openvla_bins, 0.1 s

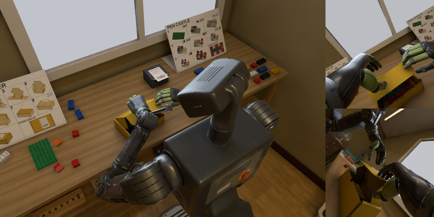R -7 -16 1299, -85 38 35, -48 -34 -81, 50, tips 15 15 125, 21 80 126, 4 80 125, -12 80 122, -27 82 109. L -96 -4 1207, -4 24 97, 44 88 -20, 45, tips 15 -17 124, 21 -77 125, 4 -77 125, -13 -78 122, -28 -80 109. Base. Camera 1082, 0 -68 -73

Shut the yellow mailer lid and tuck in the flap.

128 128 128 128 128 128 128 128 128 128 128 128 128 128 128 128 128 128 128 128 128 128 132 127 131 136 119 119 120 128 128 128 128 128 128 128 128 128 128 128 128 128 128 128 128 128 128
